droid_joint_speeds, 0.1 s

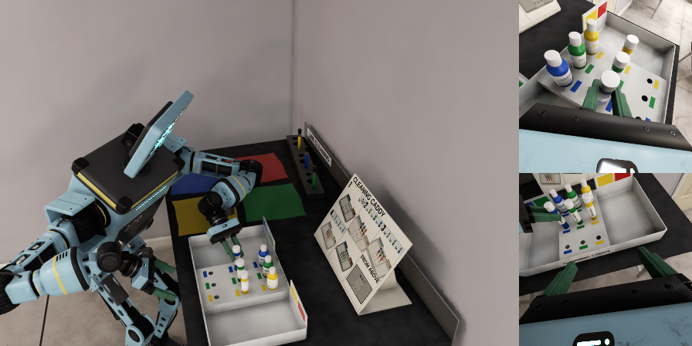R joints 128 87 -83 136 -92 49 -166, 468 -272 153, 61 48 -64, 62 -78 0, 110. L joints 111 25 -80 119 -146 76 -113, 548 -19 100, 73 -38 -57, -47 -88 -1, 22. Torso joints 342. Base. Camera 1242 -1085 1216, -42 74 -53, 88 48 -2

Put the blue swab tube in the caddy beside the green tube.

[0.00, 0.00, 0.00, 0.00, 0.00, 0.00, 0.00, 0.00, -0.06, 0.01, -0.05, -0.01, -0.09, -0.04, 0.02, 0.86, 0.000, 0.000, 0.000, 0.00]
